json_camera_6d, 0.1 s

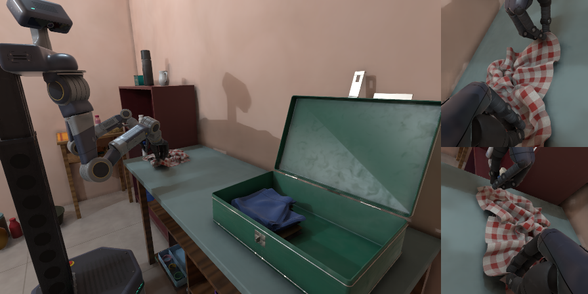R -330 63 1227, 3 95 30, -1 -30 95, 0, tips 14 43 122, 18 56 125, 4 54 124, -13 49 122, -28 52 109. L -444 20 1393, 6 96 27, -97 -1 25, 0, tips 14 -40 124, 21 -51 126, 4 -51 125, -13 -52 121, -28 -54 110. Base. Camera 450, -3 -96 -28
{"right": {"position": [-0.330, 0.063, 1.227], "rotation": [-0.999, 0.033, 0.003, -0.007, -0.302, 0.953], "gripper": 0.000, "thumb": [0.014, 0.043, 0.122], "index": [0.018, 0.056, 0.125], "middle": [0.004, 0.054, 0.124], "ring": [-0.013, 0.049, 0.122], "little": [-0.028, 0.052, 0.109]}, "left": {"position": [-0.444, 0.020, 1.393], "rotation": [-0.247, 0.281, -0.927, -0.967, -0.010, 0.255], "gripper": 0.000, "thumb": [0.014, -0.040, 0.124], "index": [0.021, -0.051, 0.126], "middle": [0.004, -0.051, 0.125], "ring": [-0.013, -0.052, 0.121], "little": [-0.028, -0.054, 0.110]}, "base": [0.000, 0.000, 0.000]}

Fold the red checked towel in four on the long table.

{"right": {"position": [-0.330, 0.063, 1.227], "rotation": [-0.999, 0.033, 0.003, -0.007, -0.303, 0.953], "gripper": 0.000, "thumb": [0.019, 0.066, 0.112], "index": [0.020, 0.040, 0.119], "middle": [0.005, 0.049, 0.121], "ring": [-0.013, 0.049, 0.122], "little": [-0.028, 0.053, 0.109]}, "left": {"position": [-0.447, 0.022, 1.392], "rotation": [-0.135, 0.288, -0.948, -0.988, 0.030, 0.150], "gripper": 0.008, "thumb": [0.015, -0.034, 0.124], "index": [0.022, -0.059, 0.126], "middle": [0.004, -0.058, 0.125], "ring": [-0.013, -0.060, 0.121], "little": [-0.028, -0.060, 0.110]}, "base": [0.000, 0.000, 0.000]}
